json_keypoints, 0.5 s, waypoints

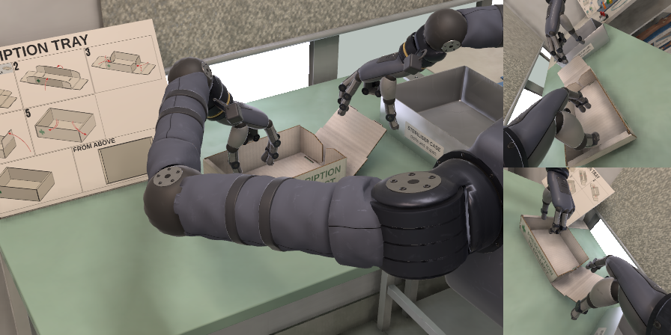R 551 -115 132, 6 3 -100, 87 48 7, 86, tips 15 0 126, 24 101 126, 6 102 125, -10 40 65, -21 39 59. L 599 115 83, -1 -2 -100, -2 100 -2, 49, tips 15 -15 125, 23 -80 125, 6 -79 125, -10 -40 66, -21 -39 59. Base. Camera -473 782 882, 72 -44 -54, -53 -84 -1
{"right": {"points": [543.3, -118.8, 251.9, 504.3, -140.7, 128.5, 597.4, -89.6, 135.9], "thumb": [15.4, -0.4, 125.5], "index": [23.9, 100.6, 125.7], "middle": [6.1, 101.5, 125.4], "ring": [-9.9, 40.2, 64.9], "little": [-21.4, 38.9, 58.6]}, "left": {"points": [599.6, 117.6, 203.2, 597.7, 149.9, 82.5, 599.3, 80.5, 83.9], "thumb": [15.1, -15.1, 124.5], "index": [23.3, -79.5, 125.2], "middle": [6.4, -79.4, 125.1], "ring": [-10.1, -40.0, 66.2], "little": [-21.1, -39.3, 59.4]}, "base": [0.0, 0.0, 0.000]}

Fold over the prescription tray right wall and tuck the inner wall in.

{"right": {"points": [547.4, -139.1, 248.1, 513.0, -157.7, 124.0, 601.1, -110.2, 133.2], "thumb": [14.5, -1.0, 124.3], "index": [23.6, 93.5, 124.9], "middle": [6.1, 93.7, 125.4], "ring": [-10.0, 40.2, 65.9], "little": [-21.2, 38.8, 60.2]}, "left": {"points": [603.7, 97.7, 139.3, 602.2, 132.0, 19.2, 603.9, 62.8, 19.3], "thumb": [15.1, -14.1, 124.5], "index": [23.3, -78.1, 125.2], "middle": [6.4, -79.4, 124.9], "ring": [-10.2, -40.1, 65.8], "little": [-21.1, -39.3, 60.4]}, "base": [0.3, 0.0, 0.000]}
